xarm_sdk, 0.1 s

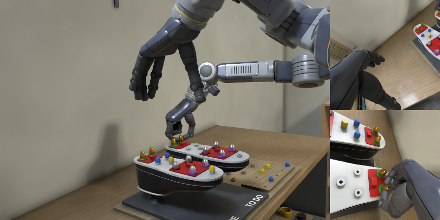R 666 -96 151, 0 -1 -100, 54 84 -1, 3, tips 16 33 107, 19 59 108, 7 43 69, -10 40 61, -21 39 55. L 392 266 381, 0 0 -100, -100 0 0, 96, tips 15 12 123, 21 -106 124, 4 -106 125, -13 -107 122, -28 -104 102. Base. Camera 2 747 482, 64 -74 -20, -77 -64 -6
right.set_servo_cartesian([666.4, -96.5, 150.8, -179.7, 0.2, 147.3])
right.set_gripper_position(30)
right.move_thumb(15.7, 32.8, 106.6)
right.move_index(18.6, 59.0, 108.5)
right.move_middle(6.5, 43.3, 68.6)
right.move_ring(-9.7, 40.0, 61.3)
right.move_little(-20.8, 39.4, 55.1)
left.set_servo_cartesian([392.2, 266.2, 380.6, 179.9, 0.1, -90.0])
left.set_gripper_position(850)
left.move_thumb(15.1, 12.0, 123.1)
left.move_index(21.1, -105.7, 124.2)
left.move_middle(4.0, -106.2, 125.3)
left.move_ring(-12.5, -106.9, 121.5)
left.move_little(-28.1, -104.4, 102.2)
base.move(0.0, 0.0, 0.0)

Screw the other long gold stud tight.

right.set_servo_cartesian([666.3, -98.6, 150.1, -179.6, 0.2, 129.3])
right.set_gripper_position(0)
right.move_thumb(20.2, 53.5, 94.1)
right.move_index(22.9, 38.6, 94.1)
right.move_middle(6.5, 43.3, 65.6)
right.move_ring(-9.7, 40.0, 58.3)
right.move_little(-20.7, 39.4, 53.7)
left.set_servo_cartesian([392.7, 266.1, 380.3, 179.9, 0.1, -90.0])
